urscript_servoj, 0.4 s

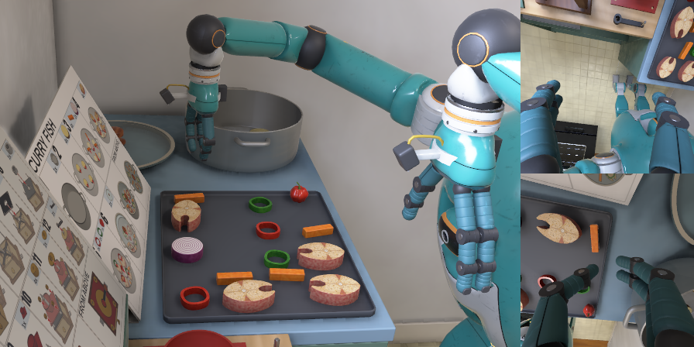R joints 109 83 -64 89 99 -102 117, 543 -355 111, -1 -2 -100, 11 -99 2, 24, tips 0 -21 145, 12 20 146, -12 20 146. L joints 155 89 -86 113 -51 108 -28, 376 244 264, 0 0 -100, 0 -100 0, 126, tips 0 75 145, 12 -74 147, -12 -74 147. Torso joints 371. Base. Camera 776 783 651, -27 -85 -45, -96 26 8
servoj([1.9093, 1.4451, -1.1175, 1.5475, 1.7321, -1.7817, 2.0428]) # right
rq_move(206) # right
set_thumb([0.000, -0.021, 0.145]) # right
set_index([0.012, 0.020, 0.146]) # right
set_middle([-0.012, 0.020, 0.146]) # right
servoj([2.7134, 1.5456, -1.5026, 1.9721, -0.8903, 1.8796, -0.4840]) # left
rq_move(0) # left
set_thumb([0.000, 0.075, 0.145]) # left
set_index([0.012, -0.074, 0.147]) # left
set_middle([-0.012, -0.074, 0.147]) # left
set_torso([0.371])
set_base([0.000, 0.000, 0.0000])

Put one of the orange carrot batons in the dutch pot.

servoj([1.8645, 1.3488, -1.1368, 1.5287, 1.6912, -1.7226, 2.1511]) # right
rq_move(205) # right
set_thumb([0.000, -0.022, 0.145]) # right
set_index([0.012, 0.021, 0.146]) # right
set_middle([-0.012, 0.021, 0.146]) # right
servoj([2.7133, 1.5466, -1.5024, 1.9727, -0.8898, 1.8792, -0.4841]) # left
